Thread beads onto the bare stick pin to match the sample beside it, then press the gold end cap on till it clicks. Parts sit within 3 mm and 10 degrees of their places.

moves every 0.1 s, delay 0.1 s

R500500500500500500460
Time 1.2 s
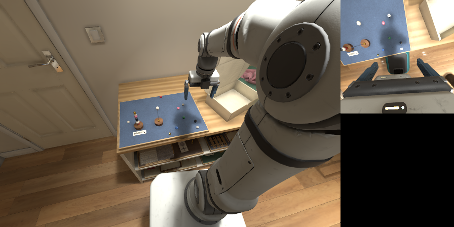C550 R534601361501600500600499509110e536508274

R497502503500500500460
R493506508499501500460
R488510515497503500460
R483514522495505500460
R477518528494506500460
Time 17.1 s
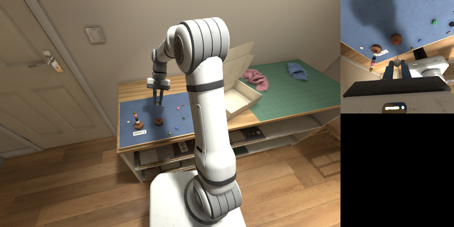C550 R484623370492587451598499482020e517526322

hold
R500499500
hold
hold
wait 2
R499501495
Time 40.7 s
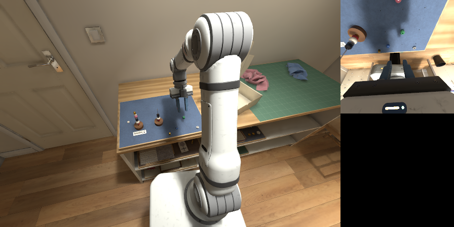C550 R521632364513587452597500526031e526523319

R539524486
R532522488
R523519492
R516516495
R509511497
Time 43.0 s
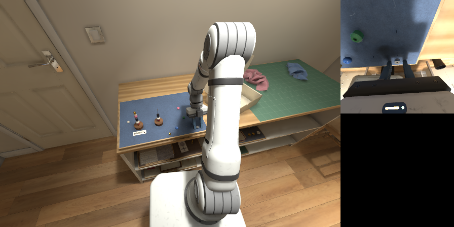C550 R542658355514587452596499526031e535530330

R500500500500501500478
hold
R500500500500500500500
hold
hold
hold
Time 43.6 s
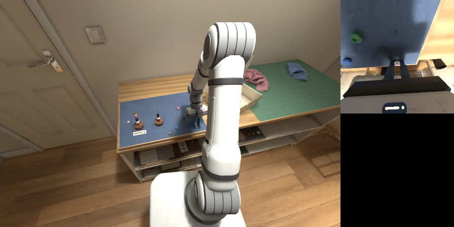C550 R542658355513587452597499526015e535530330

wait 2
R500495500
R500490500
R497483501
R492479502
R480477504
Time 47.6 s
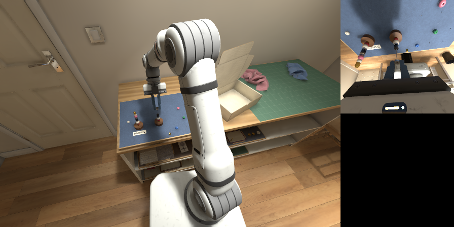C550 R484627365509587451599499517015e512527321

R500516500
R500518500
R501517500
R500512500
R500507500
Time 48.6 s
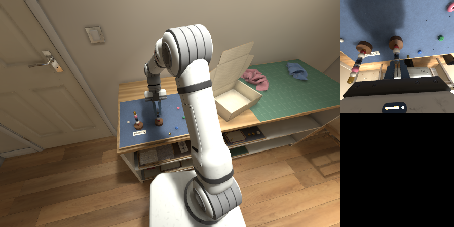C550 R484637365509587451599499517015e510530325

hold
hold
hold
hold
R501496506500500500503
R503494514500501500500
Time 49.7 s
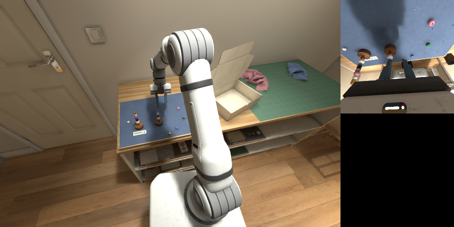C550 R492635377507586450599499513033e514534332

R539513527500504500500
R535514523
R529514519
R521514513
R514514509
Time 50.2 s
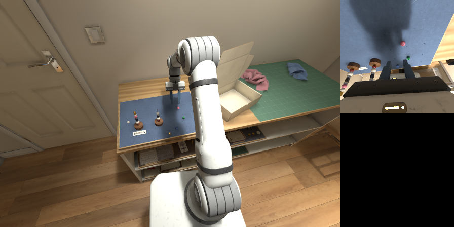C550 R512643391505586449600500508033e523543343

R507511505
R503507501
R501503500
hold
hold
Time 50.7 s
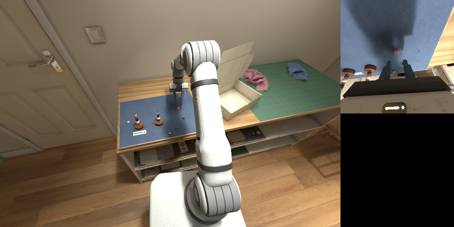C550 R515647393505586450600499509033e524545345

hold
hold
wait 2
R500507499
R500514499
R500518499
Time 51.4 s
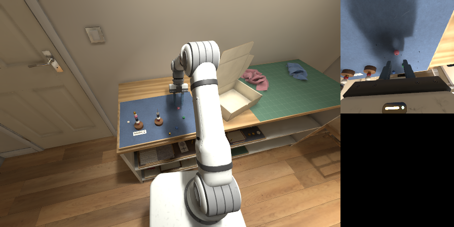C550 R515650393505586450600499509033e524546346

R500517499
R500514500501500500500
R500511500
R500507500
R500504500
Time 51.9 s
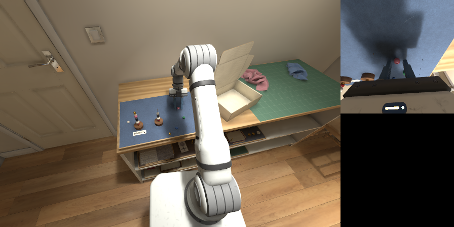C550 R515658392505587450600499509033e523549348

hold
hold
R500499500500500500477
hold
hold
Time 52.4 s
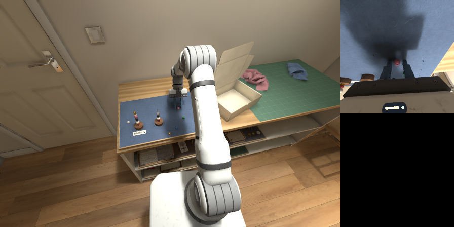C550 R515658393505587450600499509026e523550348

hold
hold
hold
R500500500500500500494
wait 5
R500495499
R499489499
R497482498
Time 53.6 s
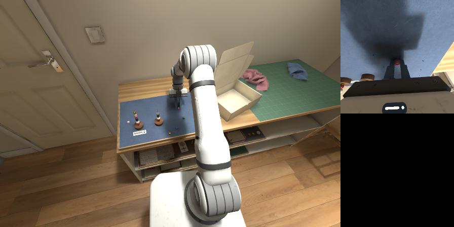C550 R515656392505587450600499509016e523548347

R494476495
R486471488
R478468482
R473466478
R471465476499501500500
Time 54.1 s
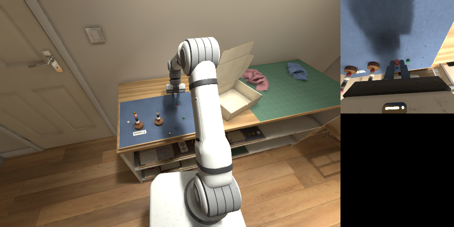C550 R507642387505587451600499509016e520538338

R469466475499503500500
R468468475499504500500
R470473476500505501500
R473479478500504501500
R478486482499503500500
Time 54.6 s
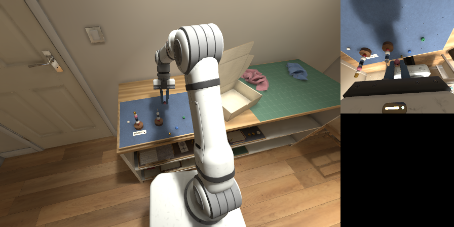C550 R491626374502587451600499503016e516528325

R483493487499502500500
R489497491
R494499494
R497500498
R499500500
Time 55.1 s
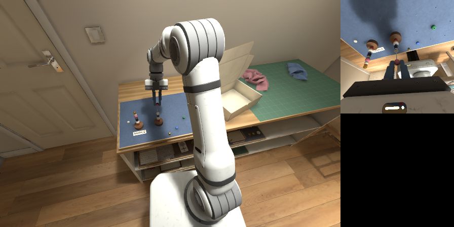C550 R484623368501587450600499500016e514526322

hold
hold
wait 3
R500500496
R500501492
R500502492
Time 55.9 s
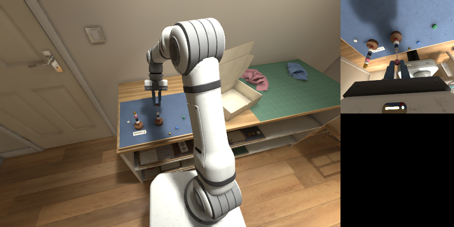C550 R484623366501587450600499500016e514526321

R501502494
R500503496
R500504498
R500505499
R500506500
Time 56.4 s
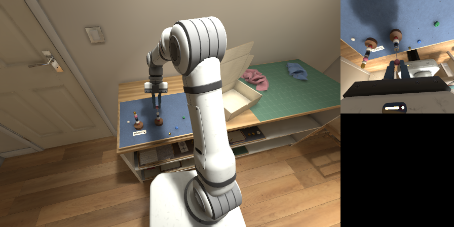C550 R484625365501587450600499500016e514525320

R500508500
R500511500
R500516500
R500519500
R500516500
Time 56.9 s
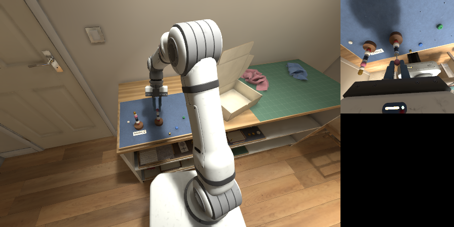C550 R484631365501586450600499500016e513527322

R500509500
R501504500
hold
R500500500
hold
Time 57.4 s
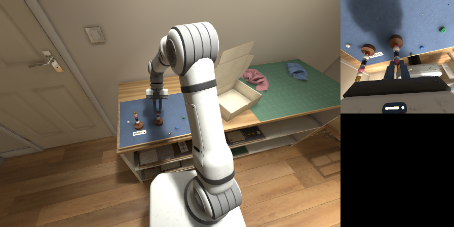C550 R484635365501587450600499500016e513529324

R500500500500500500516
hold
hold
hold
hold
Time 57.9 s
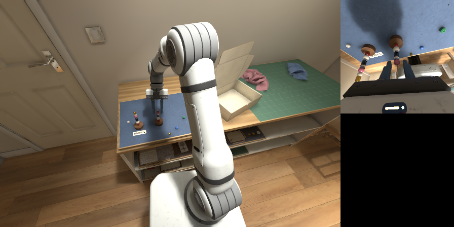C550 R484635365501587450600499500032e513529324

hold
R499497506
R496495514
R488496520
R477497521
R464501514500501500500
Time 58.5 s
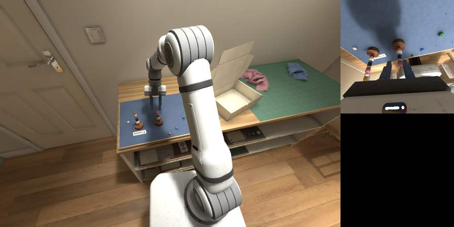C550 R479633372501587450600499500032e510533329

R455506504500502500497
R452509495501503500500
R453511490501503500500
R453512488500503501500
R454514488500503501500
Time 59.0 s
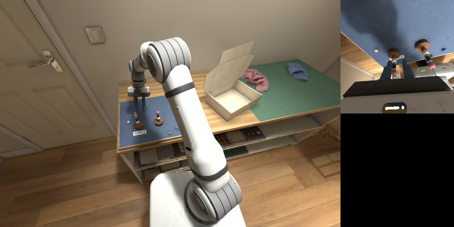C550 R456637371500587450600498496029e500539331

R459514489500503501500
R466514491500503500500
R475514494
R484514495500501501500
R492510497500501501500
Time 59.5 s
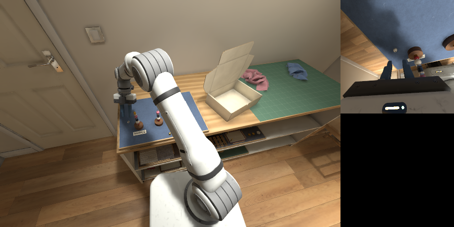C550 R438646366497587450600499492029e488547331

R497506499
R499503500
hold
hold
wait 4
R501507499
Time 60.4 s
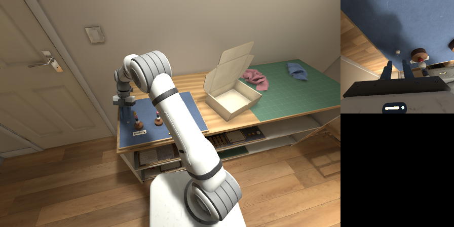C550 R437648365496587450600499491029e487548331

R502514498
R502517498
R502517499
R501514499
R500511500
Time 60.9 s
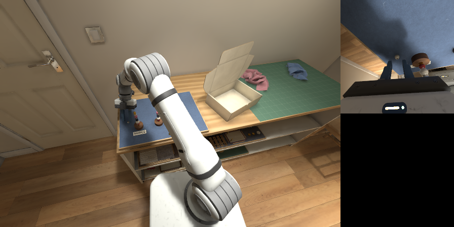C550 R437655365497587450600499491029e486550333

R500507500
R500504500
hold
hold
R500500500500500500479
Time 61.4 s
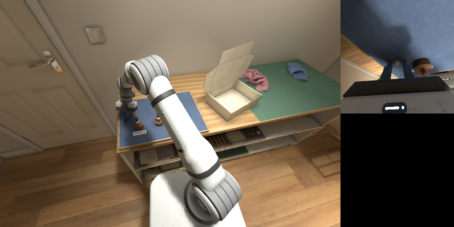C550 R437658365496587450600499491029e485552334

hold
hold
hold
hold
hold
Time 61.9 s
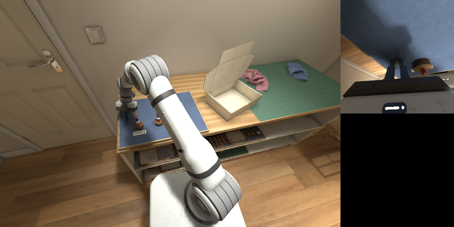C550 R437658365497587450600499491013e485552334

R500500500500500500495
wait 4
R500495500
R500489500
R501481499
R501474499
R500464500
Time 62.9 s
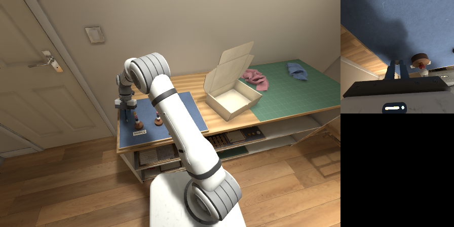C550 R438651365496587450600499491013e487548332

R500457500
R504453500
R510453500
R523459501
R535469502
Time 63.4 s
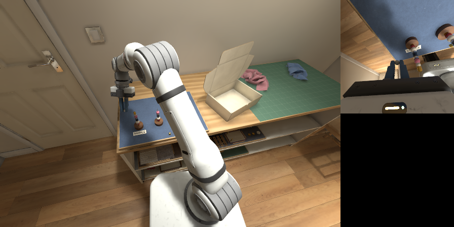C550 R442627365496587451600499491013e495537325

R545481502
R549491502
R550498503
R549500503
R545501502500500499500
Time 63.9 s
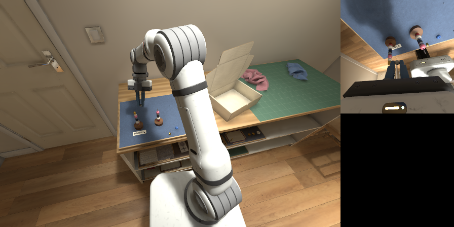C550 R468622367496587450600500491013e508528322

R540501502
R531502502
R522502502
R514501501
R509500500
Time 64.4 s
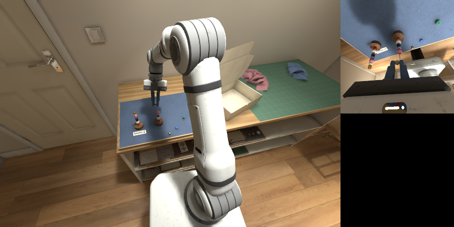C550 R483623368496587450600499491013e515526321

hold
hold
hold
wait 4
R500500497
R500501494
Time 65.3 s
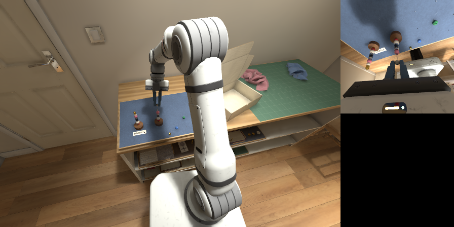C550 R484623367497587450600499491013e515526321

R499502494
R499502495
R500503497
R500504498
R500505500
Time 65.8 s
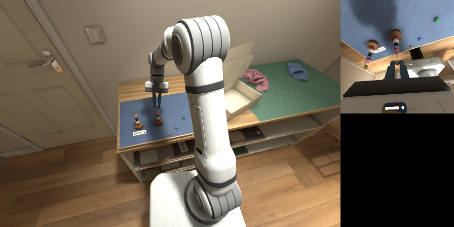C550 R484624365497587450600499491013e515525319

R500506500
R501506500
R500507500
R500509500
R500511500
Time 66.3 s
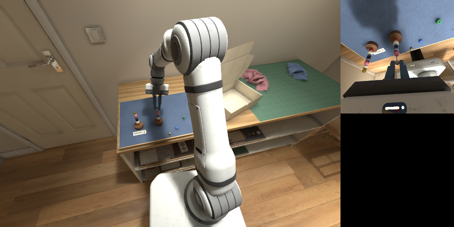C550 R484628365497587450600499491013e515526321

R500509500
R500506500
hold
hold
hold
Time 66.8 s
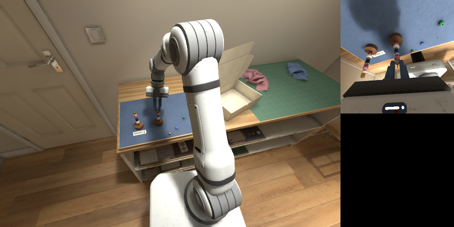C550 R484631365497587450600499491013e514527322

R500500500500500500516
hold
hold
hold
hold
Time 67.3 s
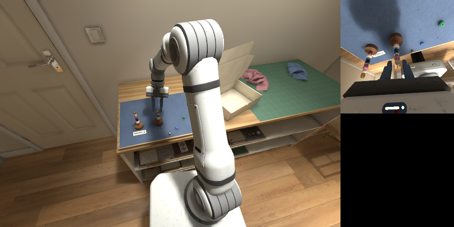C550 R484631365497587450600499491029e514527323

hold
R501493499
R502486498
R507483491
R513487484
R518501478
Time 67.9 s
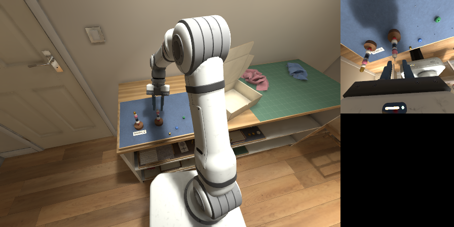C550 R487625361497587450600499491029e517523317

R521517474
R522527473
R521530475
R517529479
R514526484
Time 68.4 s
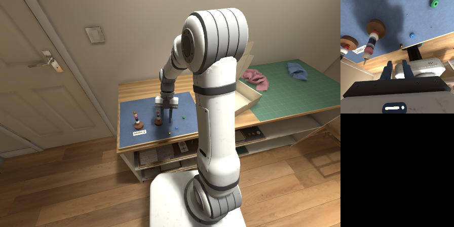C550 R497637349496587450600499491029e520521314

R510522489
R506517493
R502512496
R501507499
hold
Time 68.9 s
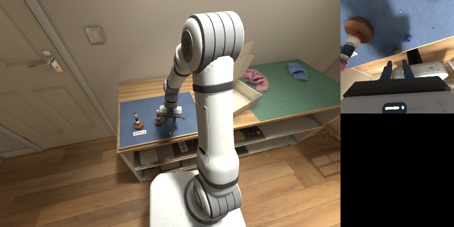C550 R501647344497587450600499491029e520523317

hold
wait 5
R499507499
R499514499
R500518500
R500517500
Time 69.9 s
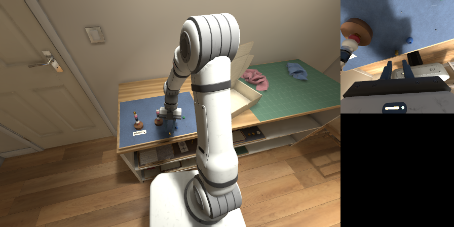C550 R501651344497586450600499491029e519525321

R500514500
R500511500
R500507500
R500504500
hold
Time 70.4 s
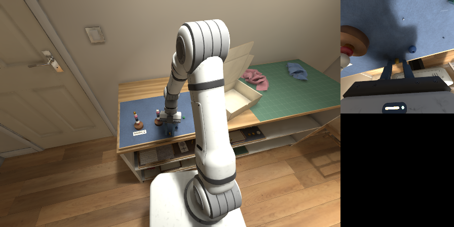C550 R501657344497586450600499491029e518528325

hold
R500500500500500501471
hold
R500500500500500500500
hold
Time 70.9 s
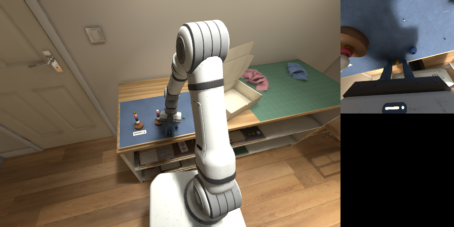C550 R501657344496586450600500491022e518528325

hold
hold
hold
hold
R500495500
R500490500
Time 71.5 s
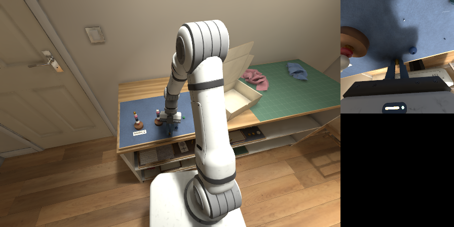C550 R501657344496586450600499491012e518527325

R500482500
R500476500
R497468504
R494462509
R489461515
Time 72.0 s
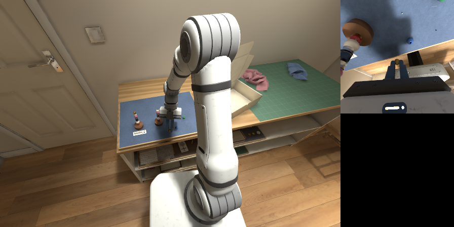C550 R500645346496587450600499491012e521522316

R485462520
R482464524
R481466526
R481474527
R481482526
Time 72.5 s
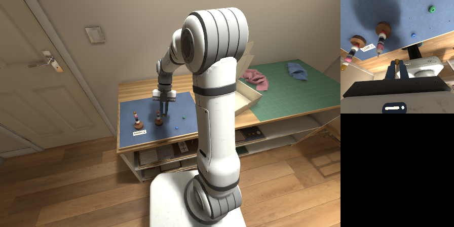C550 R492627356496587450600499491012e520521314

R484492522
R488498516
R492501510
R495502506
hold
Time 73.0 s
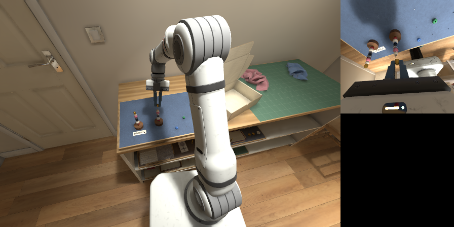C550 R485622366496586450600499491012e516525320

hold
hold
hold
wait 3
R500500497
R500501494
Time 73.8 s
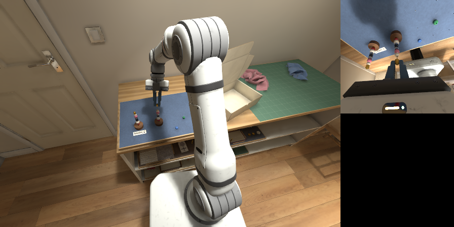C550 R484623367496587450600499491012e516525320

R500501494
R500502495
R499503497
R499504499
R500505500
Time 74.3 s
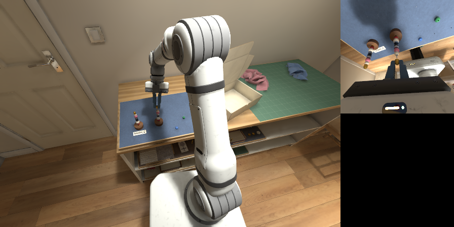C550 R484624365496587450600499491012e516525319

R501506500
R501506500
R500505500
R500503500
hold
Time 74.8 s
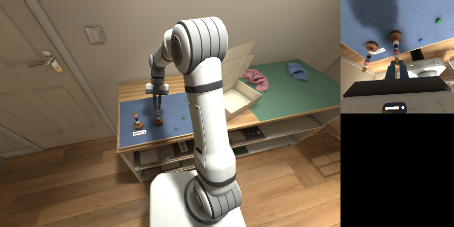C550 R484627365496586450600499491012e515526321

hold
R500503500
R500506500
R500506500
R500507500
hold
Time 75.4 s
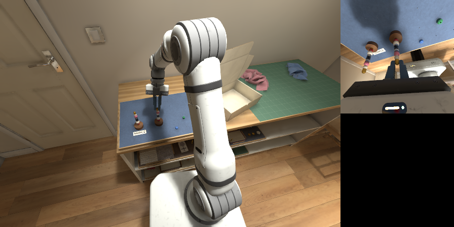C550 R484628365496586450600499491012e515526322

hold
hold
R500503500
R500500500
R500497499
R500496499
